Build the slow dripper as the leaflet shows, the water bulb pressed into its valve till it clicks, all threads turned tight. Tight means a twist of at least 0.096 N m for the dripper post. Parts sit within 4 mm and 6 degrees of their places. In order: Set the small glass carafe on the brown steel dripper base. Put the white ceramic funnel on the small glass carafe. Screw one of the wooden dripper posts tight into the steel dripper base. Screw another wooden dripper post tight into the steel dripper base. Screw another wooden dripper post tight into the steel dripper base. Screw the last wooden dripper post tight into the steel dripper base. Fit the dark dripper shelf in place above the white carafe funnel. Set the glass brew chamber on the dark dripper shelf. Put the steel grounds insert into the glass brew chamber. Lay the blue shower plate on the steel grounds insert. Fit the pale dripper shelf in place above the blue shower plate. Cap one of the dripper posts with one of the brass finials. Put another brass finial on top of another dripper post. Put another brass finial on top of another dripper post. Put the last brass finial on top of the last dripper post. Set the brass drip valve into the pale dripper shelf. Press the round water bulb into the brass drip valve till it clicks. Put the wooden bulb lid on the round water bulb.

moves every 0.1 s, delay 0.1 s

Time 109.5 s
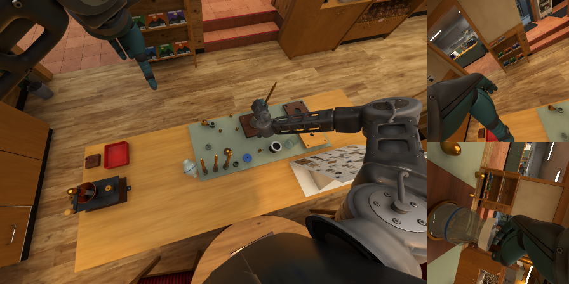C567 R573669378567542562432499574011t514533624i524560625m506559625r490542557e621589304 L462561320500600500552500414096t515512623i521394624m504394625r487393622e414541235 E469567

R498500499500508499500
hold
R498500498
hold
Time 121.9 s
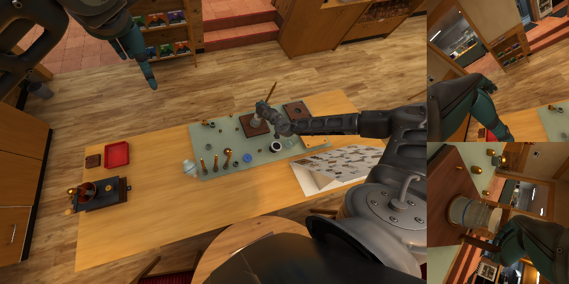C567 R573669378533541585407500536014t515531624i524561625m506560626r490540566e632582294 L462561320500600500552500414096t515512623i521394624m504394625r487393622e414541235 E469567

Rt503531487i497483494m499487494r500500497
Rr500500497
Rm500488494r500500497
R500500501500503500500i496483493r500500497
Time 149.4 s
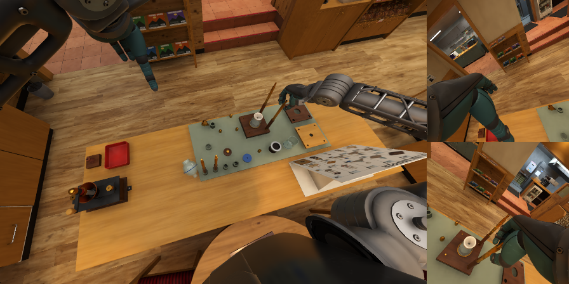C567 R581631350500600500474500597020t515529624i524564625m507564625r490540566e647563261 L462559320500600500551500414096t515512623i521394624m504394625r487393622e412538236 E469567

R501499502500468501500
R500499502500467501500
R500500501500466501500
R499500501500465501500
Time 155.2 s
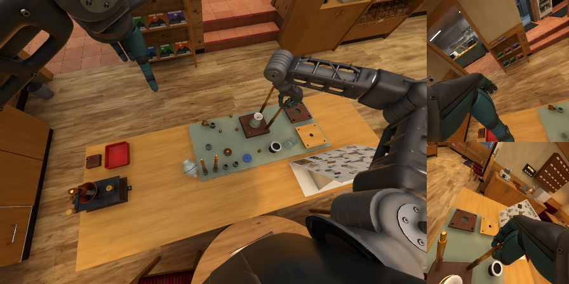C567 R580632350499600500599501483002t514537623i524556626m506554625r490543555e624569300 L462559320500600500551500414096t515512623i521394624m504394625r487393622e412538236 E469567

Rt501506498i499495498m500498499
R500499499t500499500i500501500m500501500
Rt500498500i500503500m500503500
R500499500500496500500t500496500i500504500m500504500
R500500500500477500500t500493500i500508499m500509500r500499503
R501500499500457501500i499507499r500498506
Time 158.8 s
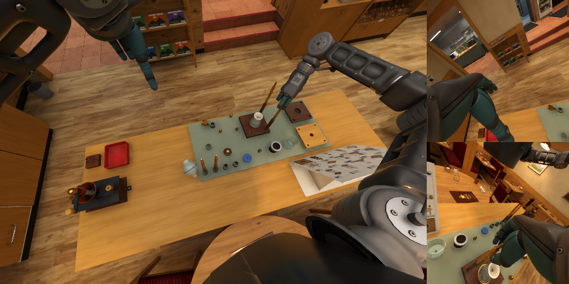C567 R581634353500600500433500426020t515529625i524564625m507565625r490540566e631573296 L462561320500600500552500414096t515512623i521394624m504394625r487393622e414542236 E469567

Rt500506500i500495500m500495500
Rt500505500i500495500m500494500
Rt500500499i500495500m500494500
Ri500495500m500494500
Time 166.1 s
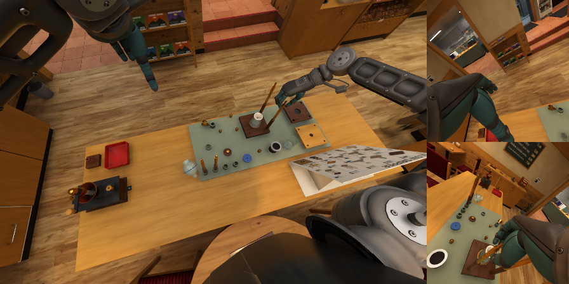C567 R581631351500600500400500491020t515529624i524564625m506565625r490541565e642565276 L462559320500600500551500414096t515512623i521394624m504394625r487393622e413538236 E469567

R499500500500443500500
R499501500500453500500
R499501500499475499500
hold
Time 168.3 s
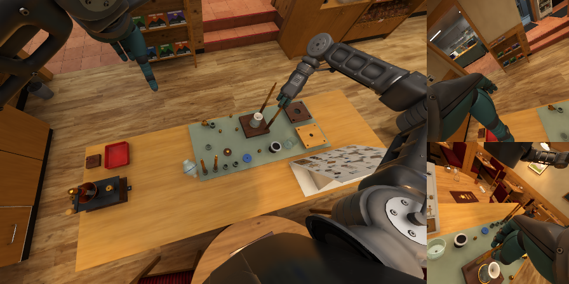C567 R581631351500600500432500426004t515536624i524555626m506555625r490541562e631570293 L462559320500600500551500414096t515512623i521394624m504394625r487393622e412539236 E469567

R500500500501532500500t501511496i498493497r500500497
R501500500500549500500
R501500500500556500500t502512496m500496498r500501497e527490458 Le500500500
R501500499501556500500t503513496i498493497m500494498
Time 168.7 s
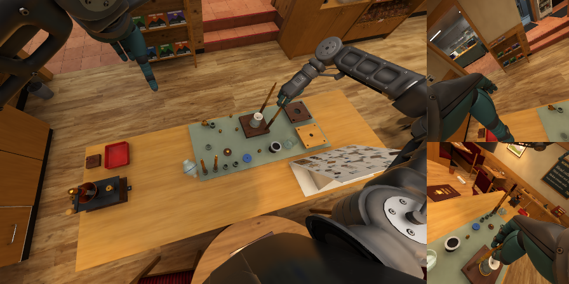C567 R581631351500600500409500459004t514536624i524554625m506555625r490541559e637568286 L462559320500600500551500414096t515512623i521394624m504394625r487393622e412539236 E469567

R501500499501555501500t503513495i498492497m500493497
R501500499500551501500r500501499
R500500499500544500500
R500500499500538500500
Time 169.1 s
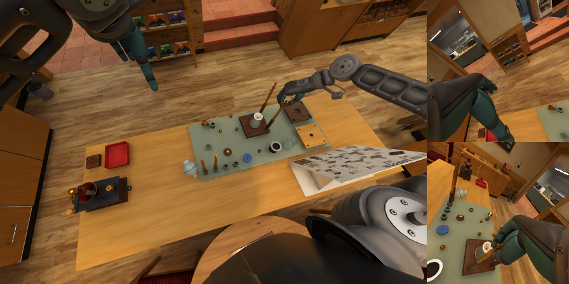C567 R581631351499600500407499536003t514537624i525554625m506556625r490542557e645563269 L462559320500600500551500414096t515512623i521394624m504394625r487393622e412539236 E469567

R501500499500534500500
R500500499500532499500
R500500499500531499500
R500500499500531500500e501503497
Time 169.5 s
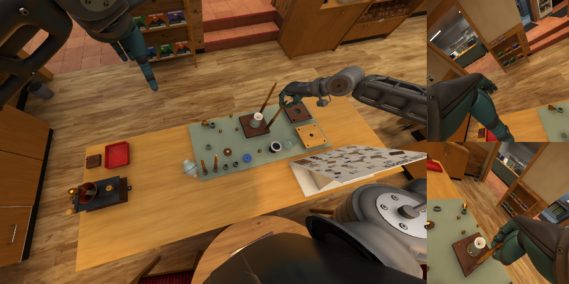C567 R581631351499600500437500577003t514537623i525554625m507556625r490543556e646556263 L462559320500600500551500414096t515512623i521394624m504394625r487393622e413539236 E469567

R500500499500533500500e504517496
R500500499500537499500e502526503
R500500499500542499500e498526513
R500499500500548499500
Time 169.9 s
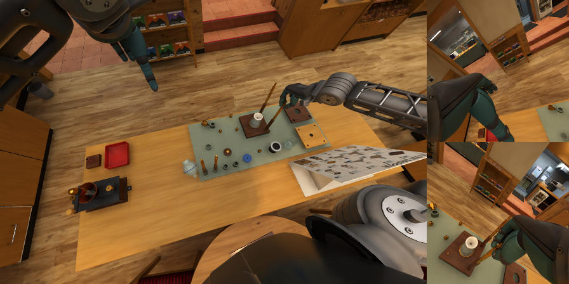C567 R581631350498600500480500598003t514537623i525555626m507556625r490543556e647562262 L462559320500600500551500414096t515512623i521394624m504394625r487393622e412539236 E469567

R500499500500553499500t504512496i497491496r500501499
R499499500500556498500
R499499500500557498500
R499499500500557498500
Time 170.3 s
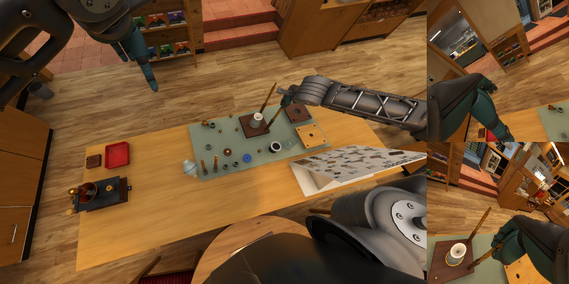C567 R581632350498600500552501586003t515537623i525555625m507556625r490543555e642567276 L462559320500600500551500414096t515512623i521394624m504394625r487393622e412539236 E469567

R500499500500557499500
R500499500499556499500
R499499500499554499500e471502532 Le500501500
R499499499499541499500
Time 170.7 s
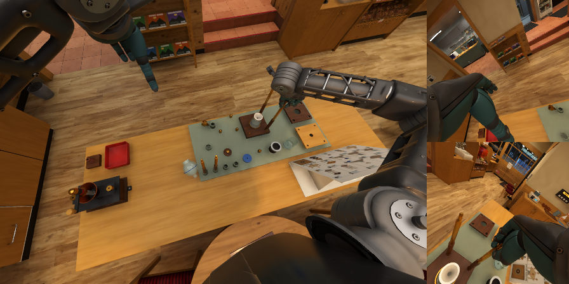C567 R580632350498600501598502520003t514537623i524553625m507557625r490544555e630570294 L462559320500600500551500414096t515512623i521394624m504394625r487393622e412539236 E469567

R500499499500520499500t505513496i498494498m499490495
R500499498
hold
hold
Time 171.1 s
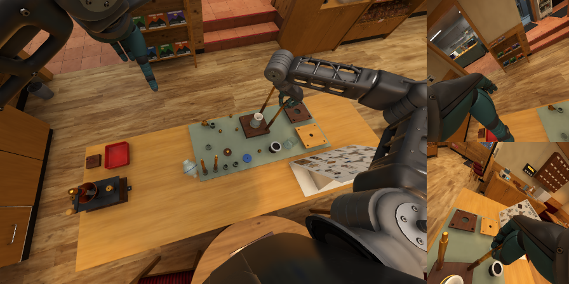C567 R580632351499600501599501483003t515537623i524552625m507558626r490544555e625570300 L462559320500600500551500414096t515512623i521394624m504394625r487393622e412539236 E469567

Rm499488495
R500500500500500500500
hold
hold
Rt500512496m499488494
R500500500500500500500
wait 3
R499500499t499509497i499497499m499492496
R499500499499499500500t500503499i500499500m500498499
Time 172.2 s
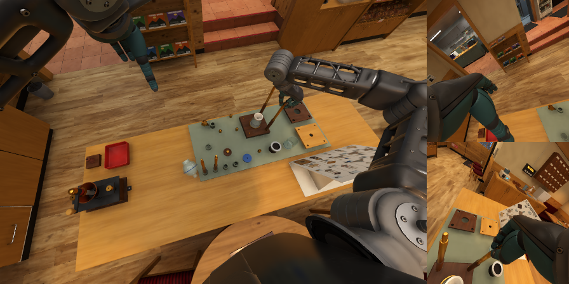C567 R581632351499600501598501483002t517537624i524552625m507557626r490544555e625570300 L462559320500600500551500414096t515512623i521394624m504394625r487393622e412539236 E469567

R499500499t500499500i500501500m500501500
R499500499500497500500t500496500i500503500m500503500
R500501499500480500500t500494500i500506499m500505499r500500501
R501502499500461500500t499487500i500517499m500512499r500498505
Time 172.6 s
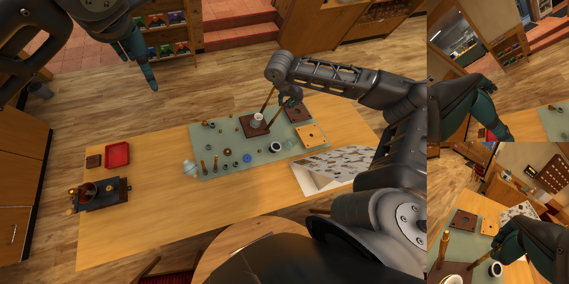C567 R580632351499600501599501488008t517535624i524555625m506560626r490544555e625570300 L462559320500600500551500414096t515512623i521394624m504394625r487393622e412539236 E469567

R502501499500452500500t498491500i500518499m500511499r500499505
R501500500500450500500i499512501m500506500r500499505
R501500500500450500500i499502501m500501500r500499505
R501500500500450501500t499499501i500498501m500499501r500499505e528498457
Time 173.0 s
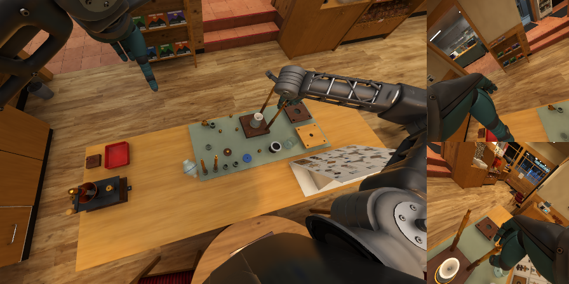C567 R581632350499600500584500555031t516525624i524572625m507571625r490542561e634569290 L462559320500600500551500414096t515512623i521394624m504394625r487393622e412539236 E469567

R501500500500450501500i500497500m500499500r500499504
R501500500500450500500r500499502e522499454 Le500501500
R501499500500450500500
R501500500500451501500
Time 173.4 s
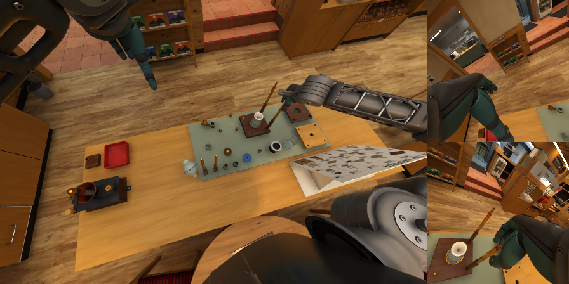C567 R581634352500600500524500597030t515524625i524569625m506570625r490540566e645570274 L462561320500600500552500414096t515512623i521394624m504394625r487393622e414542236 E469567

R502501500499456501500e508488474
R501500501499460501500e502479489
R501499502501467500500e499477497
R500498501503480497500
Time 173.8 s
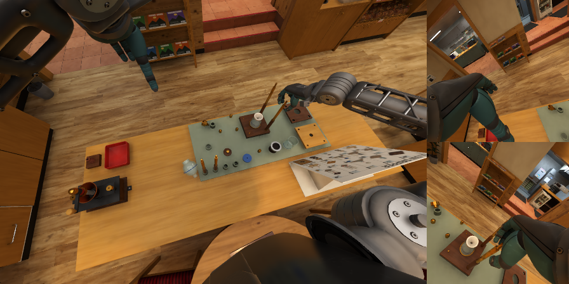C567 R581632350500600500464500593030t515524625i524569625m506570625r490540566e647563261 L462559320500600500551500414096t515512623i521394624m504394625r487393622e412539236 E469567

R499498499505490493500
R498496499507493489500
R498496499508492487500
R498497499509492486500
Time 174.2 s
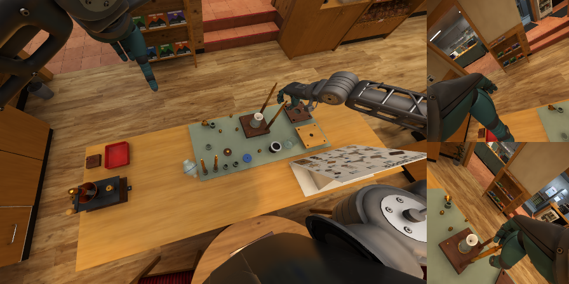C567 R581630351512599509448498585030t515524625i524569625m506570625r490540566e647559261 L462559320500600500551500414096t515512623i521394624m504394625r487393622e413539236 E469567

R498498499509492487500
R498500498510491488500
R499501498511491488500
R500501498512492488500
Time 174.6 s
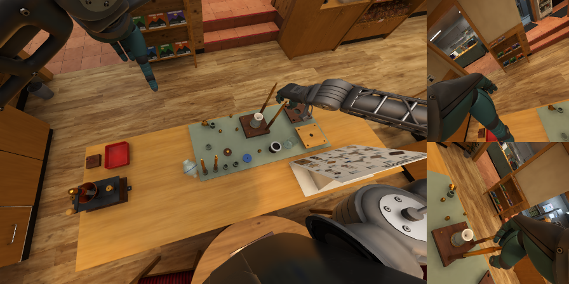C567 R581630351528593525437498578030t515524625i524569625m506570625r490540566e647559262 L462559320500600500551500414096t515512623i521394624m504394625r487393622e413539236 E469567

R499501498512492489500
R499501497512491489500
R499502498512491489500
R500502498512491489500
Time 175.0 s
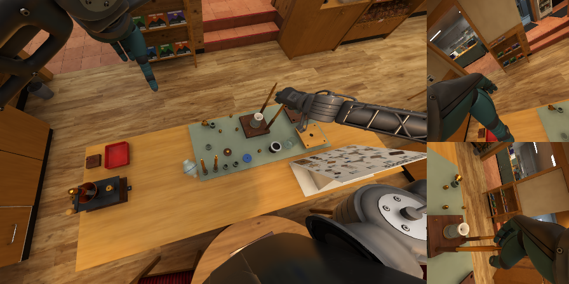C567 R581629350538581545428496569030t515524625i524569625m506570625r490540566e647558261 L462559320500600500551500414096t515512623i521394624m504394625r487393622e413539236 E469567

R499502498512491489500
R500502498512492489500
R499504498512492489500
R498509498513493489500
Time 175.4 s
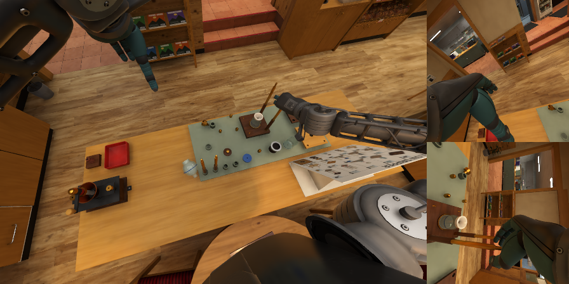C567 R581630350544564563419498559030t515524625i524569625m506570625r490540566e647559260 L462559320500600500551500414096t515512623i521394624m504394625r487393622e413539236 E469567

R498516498514493490500e498512510
R498524497514493491500
R499533497513492493500
R500543498510490495500
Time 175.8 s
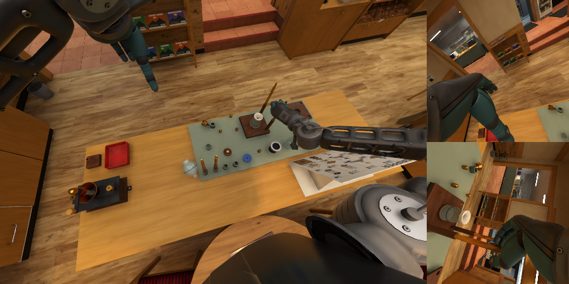C567 R580638350545544578413499550030t515524625i524569625m506570625r490540566e646563264 L462559320500600500551500414096t515512623i521394624m504394625r487393622e412539236 E469567

R501549499507489496500
R501552499505489497500
R500549499504490498500
R500540498502492499500
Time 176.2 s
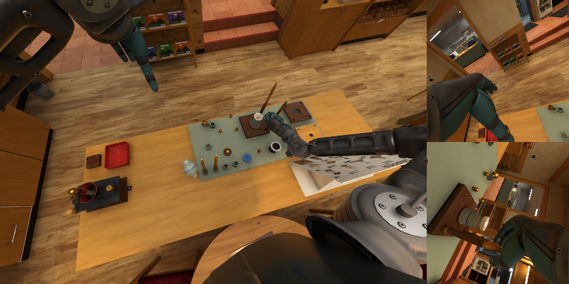C567 R581658350534534588407500536030t515524625i524569625m506570625r490540566e641569277 L462559320500600500551500414096t515512623i521394624m504394625r487393622e412539236 E469567

R501527499501494500500
R501513500
R500503500
hold
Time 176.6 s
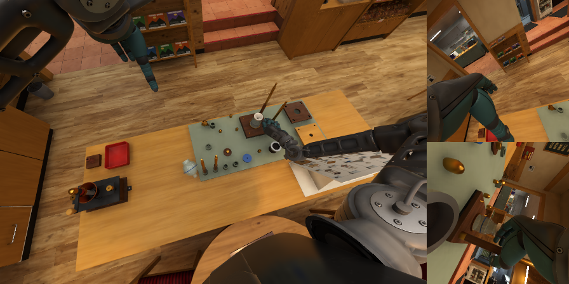C567 R581668350528532590405499530030t515524625i524569625m506570625r490540566e637575285 L462559320500600500551500414096t515512623i521394624m504394625r487393622e412539236 E469567

hold
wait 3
Rt500506499i500496500m500495500
hold
Rt500505500i500496500m500495500
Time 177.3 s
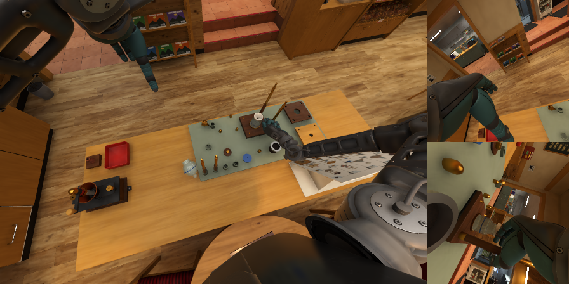C567 R581668349528532590405499530028t515525625i524568625m506569625r490540566e637574285 L462559320500600500551500414096t515512623i521394624m504394625r487393622e412539236 E469567

Rt500503500i500496500m500495500
Rt500503500i500496500m500495500
Rt500504500i500496500m500495500
Rt500499500i500496500m500495500
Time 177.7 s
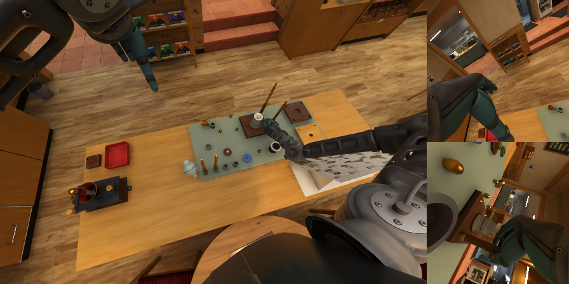C567 R581668349528532590405499530017t515530624i524563625m506562625r490540566e637574285 L462559320500600500551500414096t515512623i521394624m504394625r487393622e412539236 E469567

Ri500496500m499500500
Rt500505499i500499500m500498499
Rt501518495i499495498m500493497r500500498
Rt503528490i498490496m499488494r500500497
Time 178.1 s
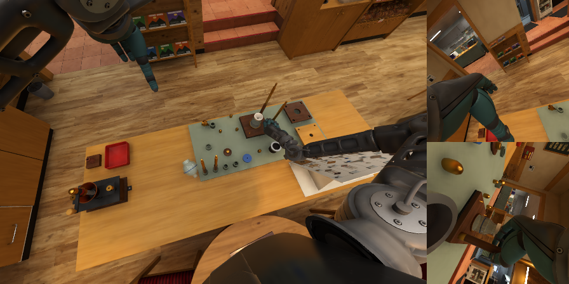C567 R581668349528532590405499530014t515531624i524560626m506560625r490540566e637574285 L462559320500600500551500414096t515512623i521394624m504394625r487393622e412539236 E469567

Rt503530488i498487495m499486493r500500497
Ri498486495m499485493r500500497
Rr500500497
R500500501500502500500r500500497
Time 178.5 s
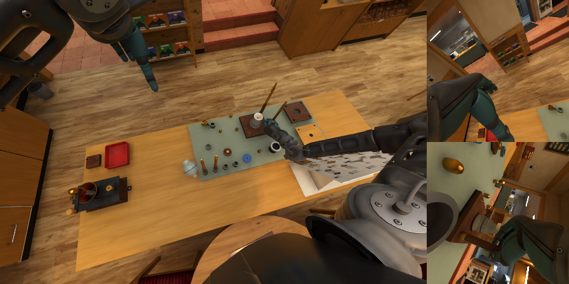C567 R581668349528532590405499530011t515533624i524560625m507559625r490540562e637574285 L462559320500600500551500414096t515512623i521394624m504394625r487393622e412539236 E469567

R499500501500507500500r500500497
R498500501500512500500
R498500502500513499500r500501497
R498500501500513499500
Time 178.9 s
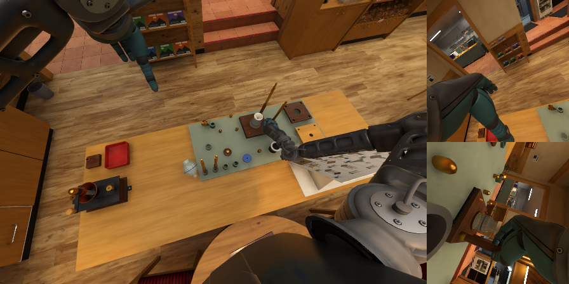C567 R580668350539532586409499541011t515532624i524559625m507559625r490540559e635576287 L462559320500600500551500414096t515512623i521394624m504394625r487393622e412539236 E469567

R498500501500513500500
R498500501500514500500t504529487m499487493r500501499
R498500501500514500500
R498500500500513500500
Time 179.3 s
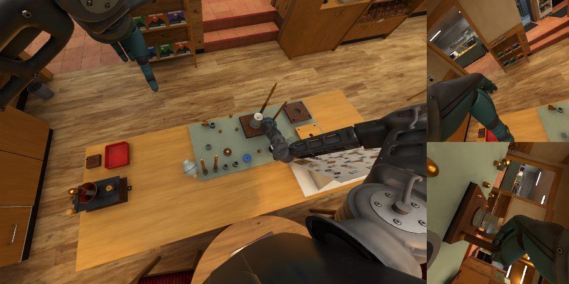C567 R580668350554532577418500558011t515533624i524559625m507558625r490542556e631579292 L462559320500600500551500414096t515512623i521394624m504394625r487393622e412539236 E469567

R497500500500513499500r499501499
R496500500500513499500
R496500500500513500500
R496500499500511500500
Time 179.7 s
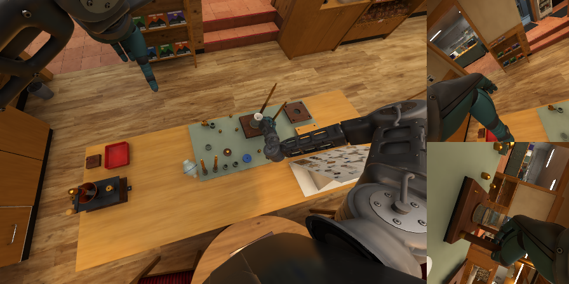C567 R581668350568532566431500572010t515534624i524560625m507558625r489543555e626583297 L462559320500600500551500414096t515512623i521394624m504394625r487393622e412539236 E469567

R495500498500507500500t504527488i497486494m498488494
R495500498
hold
hold
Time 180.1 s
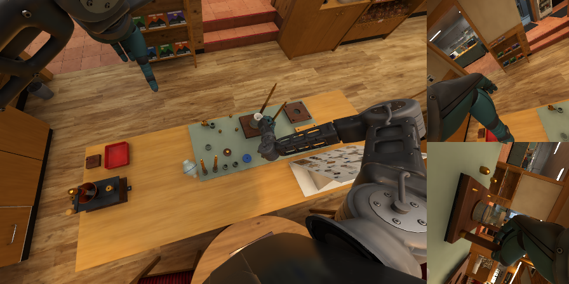C567 R581668350574532559438501578008t515535624i524560625m505557624r489543555e622585299 L462559320500600500551500414096t515512623i521394624m504394625r487393622e412539236 E469567

hold
R499500499500500500500
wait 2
Rt503524490i497483494m500491496
hold
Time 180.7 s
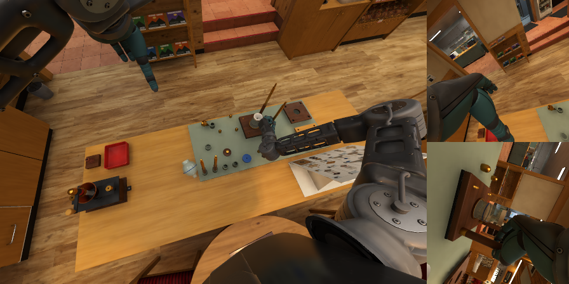C567 R582668351575531559438501579003t516538622i523559625m505553623r489543555e623585299 L462559320500600500551500414096t515512623i521394624m504394625r487393622e412539236 E469567

hold
Rt501514495i499490496m500496498
Rt500502499i500499499m500500499
Rt500498500i500502500m500502500
Rt500497500i500504500m500504500
Rt500493500i500508500m500510500r500499502
Rt500490501i500510500m500514500r500499505
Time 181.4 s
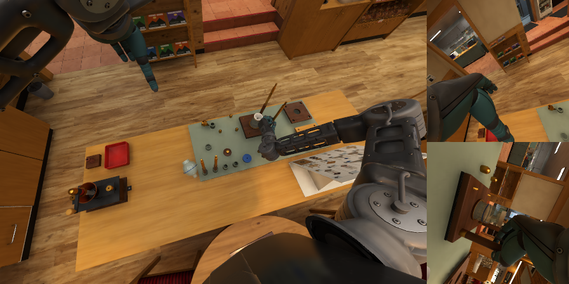C567 R581668350574532559438501578012t515533623i523562625m505558624r489543555e623585299 L462559320500600500551500414096t515512623i521394624m504394625r487393622e412539236 E469567

Rt500489501i500506500m501513500r501498508
R500500501t500494501m501506501r501498506
Rt500499500m501500501r500499505
Rt500501500r500500503
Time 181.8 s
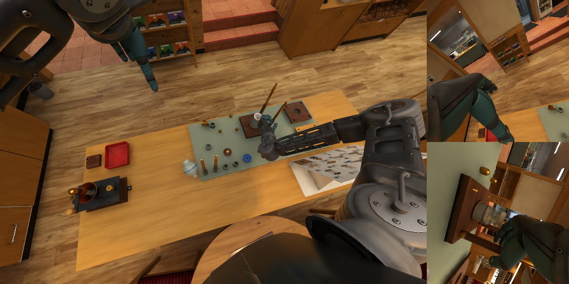C567 R581668350574532559438501578032t515523624i523570625m506571625r490540563e623585299 L462559320500600500551500414096t515512623i521394624m504394625r487393622e412539236 E469567

hold
hold
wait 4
R499500498500494501500
R498499497500489501500
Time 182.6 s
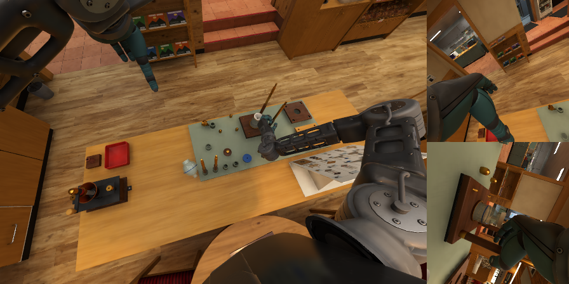C567 R581668350574532559437501578030t515524624i523570625m506569625r490540566e623585299 L462559320500600500551500414096t515512623i521394624m504394625r487393622e412539236 E469567

R501500496500485500500
R501500497500482500500
R503500497500481500500
R503500497500481500500
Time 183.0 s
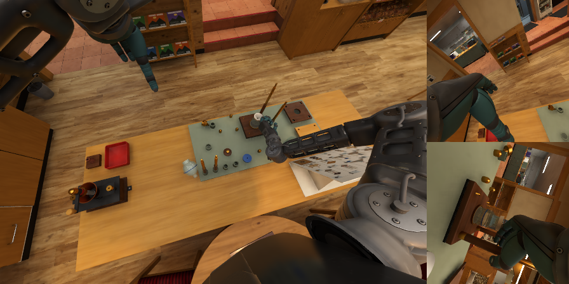C567 R580668350560532573423500564030t515524624i523570625m506569625r490540566e628582294 L462559320500600500551500414096t515512623i521394624m504394625r487393622e412539236 E469567

R503500498500481500500
R503500498500482501500
R503500498500485500500
R502500498500488500500
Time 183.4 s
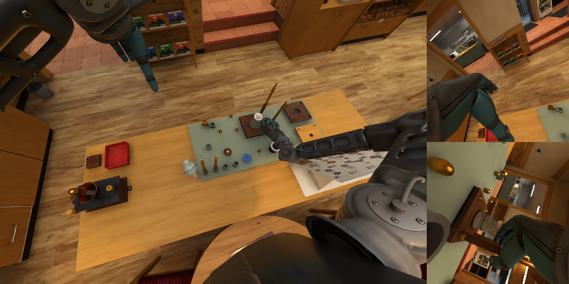C567 R580668349538532587409500541030t515524624i523570625m506569625r490540566e635576287 L462559320500600500551500414096t515512623i521394624m504394625r487393622e412539236 E469567

R501500499500493500500
hold
hold
hold
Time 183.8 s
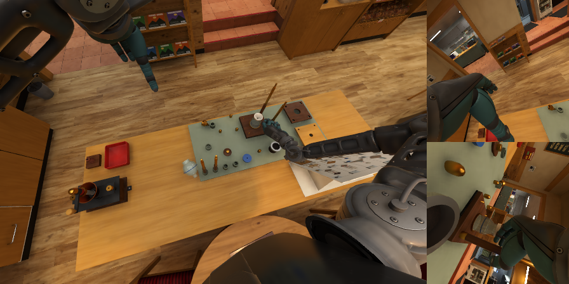C567 R581668349528532590405500530030t515524624i523570625m506569625r490540566e637574285 L462559320500600500551500414096t515512623i521394624m504394625r487393622e412539236 E469567

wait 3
Rt500504500i500495500m500495500
hold
Rt500504500i500495500m500495500
Rt500504500i500495500m500495500
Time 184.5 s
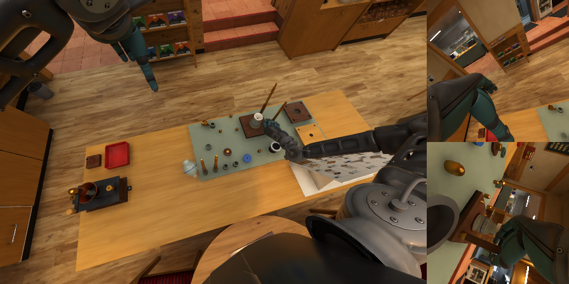C567 R581668349529532590405500530023t515528624i523565625m506565625r490540566e637574285 L462559320500600500551500414096t515512623i521394624m504394625r487393622e412539236 E469567

Ri500495500m500495500
Rt500503500i500495500m500495500
Rt500504500i501500500m500500499
Rt500499500i500499499m500498499
Rt500510497i499494498m499493497r500500499
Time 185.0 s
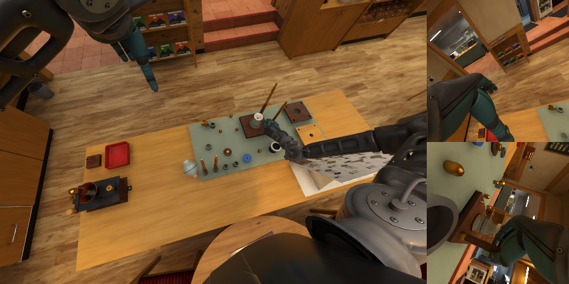C567 R581668349529532590405500530016t516531624i524562626m507562626r490540566e637574285 L462559320500600500551500414096t515512623i521394624m504394625r487393622e412539236 E469567

Rt502520493i498487496m499487495r500500497
Rt503528489i498484495m499485493
Rt503527489r500500497
Rm499485493r500500497
hold
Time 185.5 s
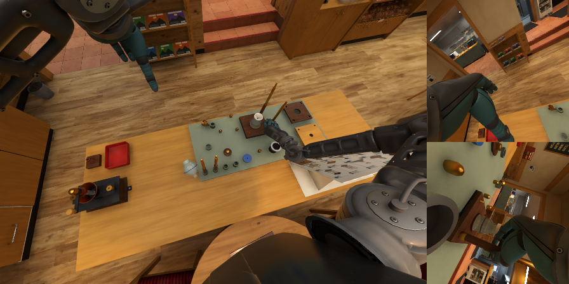C567 R581668349529532590405500530012t516533624i525560625m506560625r490541562e637574285 L462559320500600500551500414096t515512623i521394624m504394625r487393622e412539236 E469567

R500500500500503500500i496485494r500500497
R499500500500508500500
R498500501500512500500i497485494r500501497
R498500501500513500500
